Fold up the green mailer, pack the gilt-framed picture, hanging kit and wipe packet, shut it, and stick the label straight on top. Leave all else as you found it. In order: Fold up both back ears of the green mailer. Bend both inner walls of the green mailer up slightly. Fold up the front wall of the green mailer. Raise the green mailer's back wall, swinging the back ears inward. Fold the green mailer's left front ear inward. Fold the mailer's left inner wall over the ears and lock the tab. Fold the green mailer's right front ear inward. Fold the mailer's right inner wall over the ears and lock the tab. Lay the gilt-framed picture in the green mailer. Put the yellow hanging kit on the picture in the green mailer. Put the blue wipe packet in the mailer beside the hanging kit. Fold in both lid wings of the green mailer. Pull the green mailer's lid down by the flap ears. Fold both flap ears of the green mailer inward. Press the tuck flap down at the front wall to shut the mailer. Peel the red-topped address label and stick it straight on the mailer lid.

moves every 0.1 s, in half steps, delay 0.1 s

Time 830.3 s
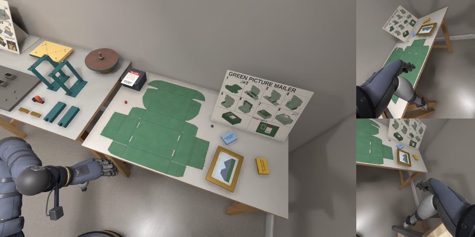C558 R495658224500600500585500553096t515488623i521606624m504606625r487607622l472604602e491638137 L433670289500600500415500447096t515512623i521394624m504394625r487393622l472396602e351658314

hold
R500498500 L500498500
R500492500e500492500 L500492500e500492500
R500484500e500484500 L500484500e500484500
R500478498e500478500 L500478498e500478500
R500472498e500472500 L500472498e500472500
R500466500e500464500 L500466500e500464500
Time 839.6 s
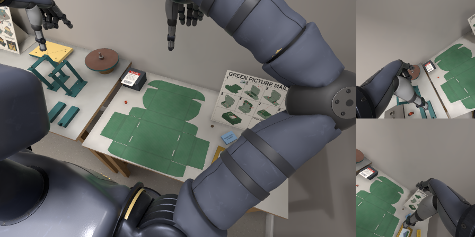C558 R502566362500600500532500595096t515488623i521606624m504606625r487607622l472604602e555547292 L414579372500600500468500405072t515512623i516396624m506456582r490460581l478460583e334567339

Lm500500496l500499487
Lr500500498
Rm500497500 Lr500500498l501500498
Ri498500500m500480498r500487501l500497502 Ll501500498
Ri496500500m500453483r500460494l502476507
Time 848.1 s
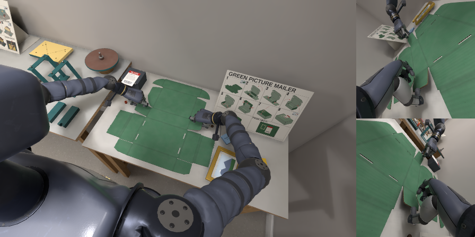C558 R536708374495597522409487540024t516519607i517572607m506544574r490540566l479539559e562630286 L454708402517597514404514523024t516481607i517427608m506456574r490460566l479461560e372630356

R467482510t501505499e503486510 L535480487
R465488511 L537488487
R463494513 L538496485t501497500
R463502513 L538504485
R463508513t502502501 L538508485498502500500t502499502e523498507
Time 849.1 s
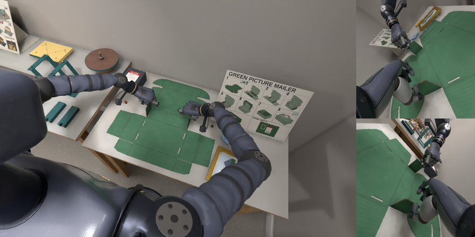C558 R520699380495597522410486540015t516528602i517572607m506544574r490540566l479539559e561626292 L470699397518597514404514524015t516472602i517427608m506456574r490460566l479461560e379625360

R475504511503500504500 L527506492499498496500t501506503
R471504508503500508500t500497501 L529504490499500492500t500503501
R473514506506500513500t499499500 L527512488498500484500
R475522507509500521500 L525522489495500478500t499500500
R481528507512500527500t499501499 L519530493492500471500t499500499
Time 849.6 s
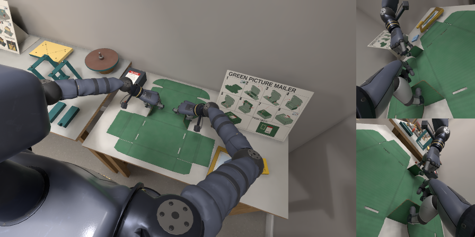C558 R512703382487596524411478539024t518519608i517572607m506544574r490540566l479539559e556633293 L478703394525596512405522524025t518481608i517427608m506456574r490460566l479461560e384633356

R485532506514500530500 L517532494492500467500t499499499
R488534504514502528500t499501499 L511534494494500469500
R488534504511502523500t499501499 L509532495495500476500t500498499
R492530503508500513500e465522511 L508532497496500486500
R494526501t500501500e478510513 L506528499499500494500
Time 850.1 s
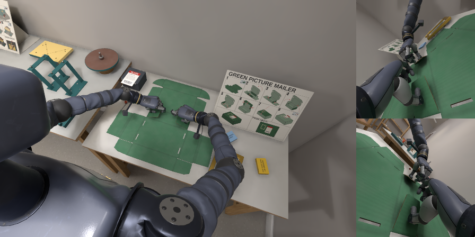C558 R507711384466587534419454536023t516520607i517572607m506544574r490540566l479539559e545645292 L482711392548588506414546522023t517480607i517427608m506456574r490460566l479461560e391646347

R496518501 L504518497
Lt500499500
R498508500498500500500 L502510500
hold
Rt502501500
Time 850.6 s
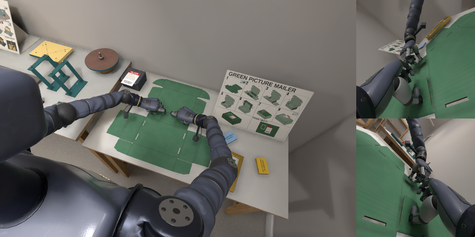C558 R507713384465587535419453536022t515521607i517572607m506544574r490540566l479539559e543645293 L483713392549587506414546522022t516479606i517427608m506456574r490460566l479461560e393646346

R500506502 L502508500
R504484501500500500500 L496486503498500500500
R510452499497500496500 L490456503500500502500e452476520
R517424490495498493500 L480424503501502508500
R519412475490496489500 L471412492500504516500
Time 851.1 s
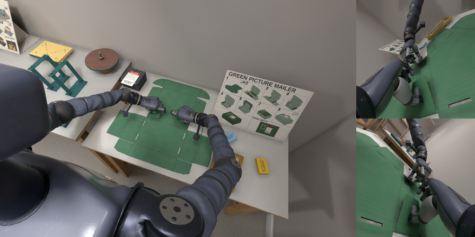C558 R508709384467588534418455536021t517522607i517572607m506544574r490540566l479539559e548643291 L482709393547588506413545522022t516479606i517427608m506456574r490460566l479461560e388644348

R533424459488494483500t500499500e571430474 L448424491499506520500
R554448450485494482500e563432474 L427448494499506522500
R572474446484494484500e550446469 L409476500499506522500
R579492445486494486500e538462467 L402494505499506520500
R585504444488494485500e530472466 L398504509498506518500
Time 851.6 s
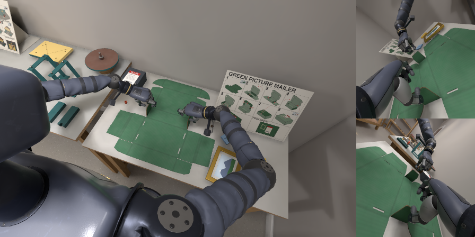C558 R520693373479595522411471537022t517521607i517572607m506544574r490540566l479539559e565627284 L466693391531595505408529526022t517479606i517427608m506456574r490460566l479461560e369628356

R585508444488496487500e524478467 L399508511498504516500
R588516450491498491500e518486471 L401514515498504514500
R589526456491498495500 L404524519497502510500
R586536460492498497500 L410536520497502506500
R578544465494498497500 L416546521497502504500e488510487
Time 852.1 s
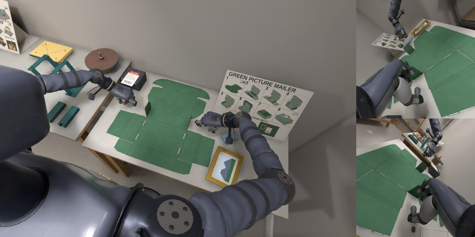C558 R544696358487598513408484536022t517521607i517572607m506544574r490540566l479539559e571622275 L439696395518598503406516529022t517479606i517427608m506456574r490460566l479461560e357623353

R553560475 L439560514497500504500e507518495
R524576487 L471574508
R508560497 L492560501
R502528500 L500528500
L500504500
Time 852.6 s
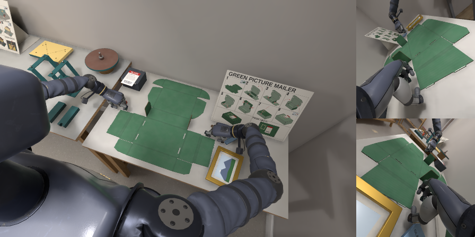C558 R555712353488599510408485535022t517521607i517572607m506544574r490540566l479539559e567629277 L425712398515599500405514529022t517479606i517427608m506456574r490460566l479461560e359629351

hold
hold
hold
R500500502
R502500502
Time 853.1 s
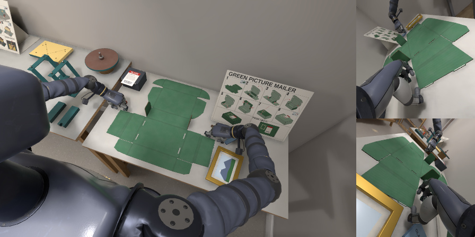C558 R556712353489599510408486535022t517521607i517572607m506544574r490540566l479539559e566629278 L425712398515599501405514529022t517479606i517427608m506456574r490460566l479461560e359629351

hold
hold
hold
R500516502 L502516502
R501532504 L504534501
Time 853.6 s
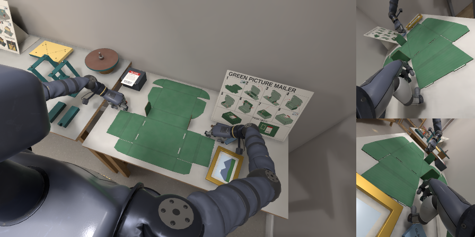C558 R556712353489599510408486535022t517521607i517572607m506544574r490540566l479539559e566630278 L425712398515599501405514529022t517479606i517427608m506456574r490460566l479461560e359629351

R499534504 L506536499
R498524502 L504524501
R494514501 L508510497
R488504502 L509504495
R484504504 L513504494
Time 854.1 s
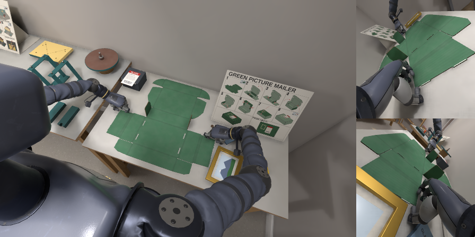C558 R556719354489599510408486535022t517521606i517572607m506544574r490540566l479539559e562633282 L427718398515599501405514528022t517479606i517427608m506456574r490460566l479461560e364633350

R487502506 L516504496t500500501
R487496506 L515498494
R488490504t499502499e510488499 L515492494
R488486504t499503499e510486497 L513488494
R489482506t499504498 L511484494t500496498
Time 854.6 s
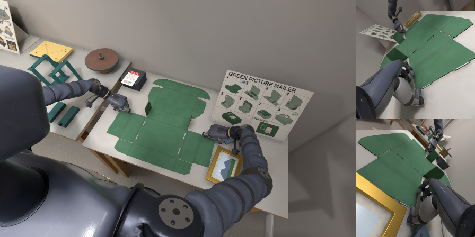C558 R554717354489599510408487536025t517518608i517572607m506544574r490540566l479539559e564631280 L428717397514599501405513528025t517482608i517427608m506456574r490460566l479461560e363632351

R487480506t499505497 L511480494
R487478506t499506497 L513478494t500494497
R485476506t500507497 L517476494t499493496
R481476507t500507497 L519474493e493482507
R479474507t500508497 L523472493t499492496
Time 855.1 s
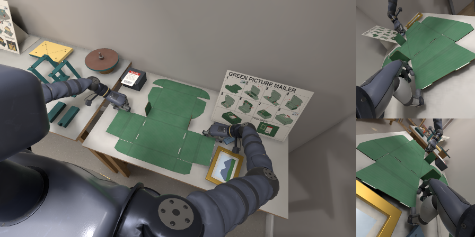C558 R553713354490599510408487536025t516518607i517572607m506544574r490540566l479539559e566629279 L429713397514599501405513528026t517483608i517427608m506456574r490460566l479461560e361630351

R475472509 L527472490t499492496
R471474510t500508497 L531474490t500492497
R467476512 L535476489
R467480512 L537480487
R467486512 L535484487
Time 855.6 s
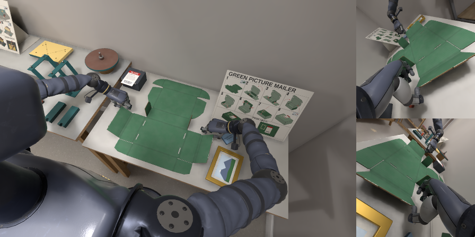C558 R548704356489599510408486536020t516523604i517572607m506544574r490540566l479539559e569625277 L433704395515599502405514528021t517478605i517427608m506456574r490460566l479461560e358625352

R469488512t501504500 L535488489t499496500
R471490512t501502501 L533492490
R481494509t501500502 L521496493t499498501
Rt500496502 Lt500503502
Lt500504502
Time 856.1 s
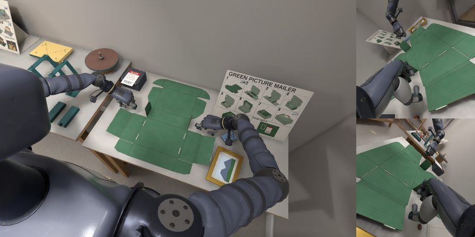C558 R542702358489599510408486535017t517526605i517572607m506544574r490540566l479539559e569625277 L440702393515599501405514529017t516474605i517427608m506456574r490460566l479461560e360625353

Rt500497501 Lt501504501
hold
Rt500499500
R489496491500508500500 L513496488502500500500t500501500
R466484474500524498500e526476454 L536488465e495488505
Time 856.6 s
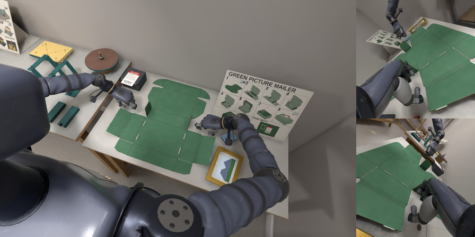C558 R542701358489599510408486535021t517522606i517572607m506544574r490540566l479539559e569625277 L440701393515599501405514529022t517478606i517427608m506456574r490460566l479461560e360625353

R448478460500534500500e534464439 L550484449504500499500
R442480457500538502500 L552486449
R443490463500536502500 L547494457504498499500
R448496471502534502500 L540502466504498499500
R452498476502532502500 L535506473504500499500
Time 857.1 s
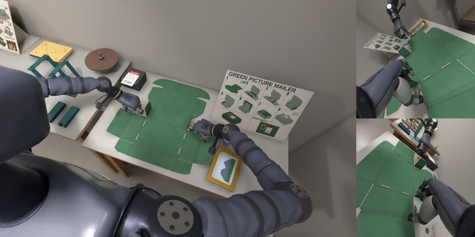C558 R530698350492599512421486560021t517522606i517572607m506544574r490540566l479539559e576617265 L451699382515599504405513529022t517479606i517427608m506456574r490460566l479461560e360622355

R457498479500526502500 L529504478504500499500
R463498481500522502500 L524504481
R465500480500520502500 L522502483502500500500
R463500481500522502500 L524504483504500501500e515492510
R459500477502528500500 L529506478e520490512
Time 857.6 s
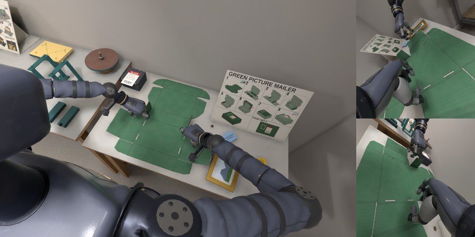C558 R519697344494599515437485576021t517522606i517572607m506544574r490540566l479539559e577615262 L459700377515599507405513529022t517479606i517427608m506456574r490460566l479461560e363623356

R452502474502532500500 L535506473504500499500
R442504473502536502500 L535508473504500499500
R434506474500538502500 L535512475
R426510475500538502500 L534516479502500502500
R420514476498538502500 L532518484
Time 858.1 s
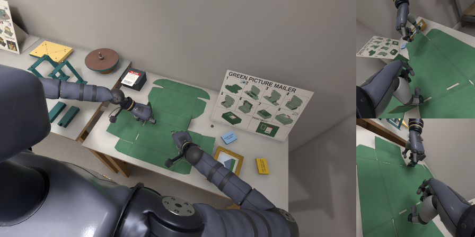C558 R503698337498599517466484593021t517522606i517572607m506544574r490540566l479539559e566639250 L469703370514598510405511529022t517479606i517427608m506456574r490460566l479461560e372623359

R414516475498538502500 L530518486
R412516473498538502500 L530520486
R412518475496538503500 L528520486e533508504
R414522477496538503500 L524522487
R421528480496538501500 L519528491
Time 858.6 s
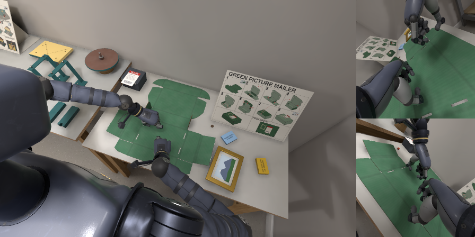C558 R483702331500599515497485599021t517522606i517572607m506544574r490540566l479539559e547658248 L476707366514599510405510529022t517479606i517427608m506456574r490460566l479461560e379625359

R429532485494536501500 L511536492
R440536488494534501500 L504542497
R451538492496530501500e422524502 L502542500
R471528496498518500500 L500536500
R492518499 L502528500
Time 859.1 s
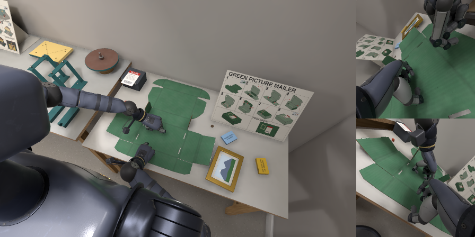C558 R464711327503599510531489594021t517522606i517572607m506544574r490540566l479539559e518671247 L479718365514599510405510529022t517479606i517427608m506456574r490460566l479461560e384632356

R502516500 L500528498
R502514502 L502536498t499501502
L502538498
R503504506 Lt499502503
R505502507 Lt499503504
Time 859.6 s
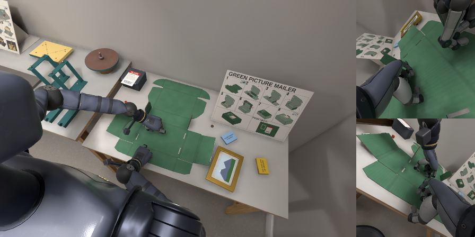C558 R463714325503599510532489594021t517522606i517572607m506544574r490540566l479539559e518671247 L479718365513599511404509528020t517477604i517427608m506456574r490460566l479461560e385633356

hold
Lt498504505
Lt497505505
R505502507 Lt497505506
R508504511
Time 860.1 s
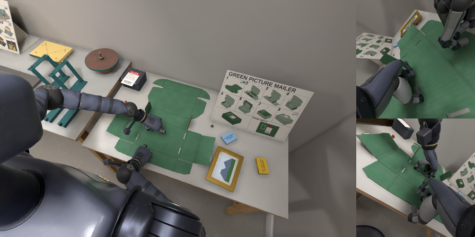C558 R463714326503599510532489594021t517522606i517572607m506544574r490540566l479539559e518671247 L479718365512599511404508528021t518477604i517427608m506456574r490460566l479461560e385632356

Lt496505506
R507502507
Lt496506506
Lt496506507
hold
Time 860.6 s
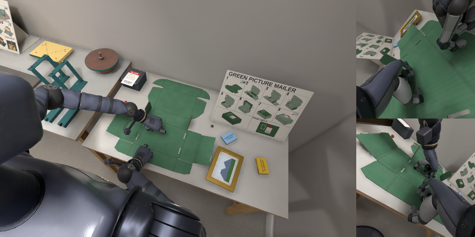C558 R464714326503599510532489594021t517522606i517572607m506544574r490540566l479539559e518671247 L479718365512599511404508528022t517478605i517427608m506456574r490460566l479461560e385632357

R503512508 Lt496505507
R505522507
R505524509 Lt495505507
R506522511
R506514515
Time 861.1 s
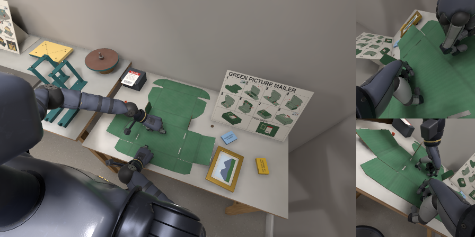C558 R464718326503599510532489594021t517522606i517572607m506544574r490540566l479539559e518671247 L479718365512599511404508528022t517479605i517427608m506456574r490460566l479461560e385632357

R509506519
R509504523
R507504523
R509504523
R509504525
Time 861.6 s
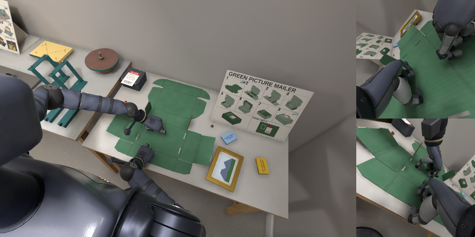C558 R465719329503599510532489594023t516520607i517572607m506544574r490540566l479539559e518671249 L479718365512599512404508528022t514479605i517427608m506456574r490460566l479461560e386632357

R509502523 Lt498504507
R507500519 Lt500505507
R506496517t501503499 Lt501505507
R506494517t501504498 Lt502505507
R506492517
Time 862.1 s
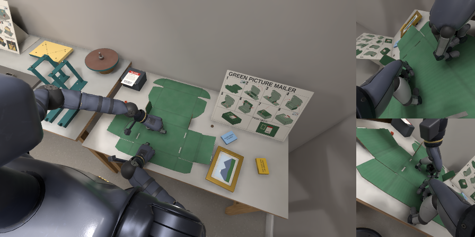C558 R466718330503599510532490594025t516518608i517572607m506544574r490540566l479539559e518671249 L480718365512599512404508528022t514479605i517427608m506456574r490460566l479461560e386632357

R506490517t501506497 Lt503504507
R506488517 L496538497
R507486519t501507496 Lt503504507
R507484519t501508496 Lt504504507
R507482521e504500516
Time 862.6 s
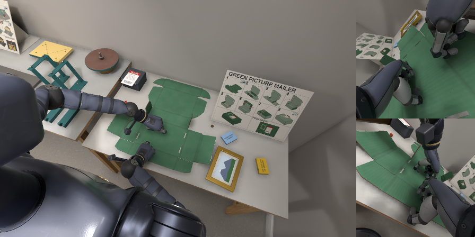C558 R466715330503599510532490594025t517518608i517572607m506544574r490540566l479539559e518671250 L480718366512599512404508528022t515479605i517427608m506456574r490460566l479461560e386632357

R507478525t500509495
R508472527 Lt504504506
R507472525t500503498 Lt505504506
R507474519t500497502
R510476501t500495503 Lt504504507
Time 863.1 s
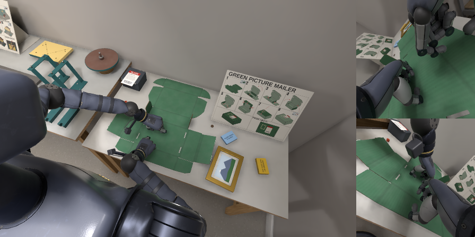C558 R467708335503599510532489594017t517526603i517572607m506544574r490540566l479539559e519671253 L480718366512599512404508528022t516478605i517427608m506456574r490460566l479461560e385632357

R517480480
R539500461500496500500
R562518453500490500500e578472447
R578532451498488500500e594460445
R583536455498488500500e594450447 Lt504505507
